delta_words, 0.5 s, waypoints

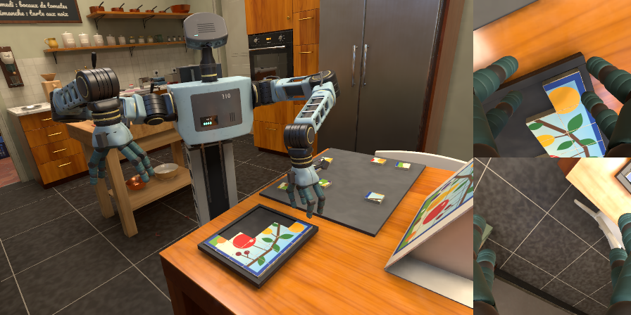R -307 266 625, 0 100 1, 100 0 -7, 112, tips 19 -66 131, 19 66 131, -19 66 131, -19 -66 131. L 169 455 718, 7 99 -8, 40 -10 -91, 58, tips 19 37 131, 19 -37 131, -19 -37 131, -19 37 131. Base. Camera 526, -3 36 93, 100 9 0

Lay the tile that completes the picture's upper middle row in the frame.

R right 0 tipaway 0i500500500m500500500r500500500 L right 168 away 70 tipaway 5 cw 39 close 1t500500500i500500500m500500500r500500500 B500500500
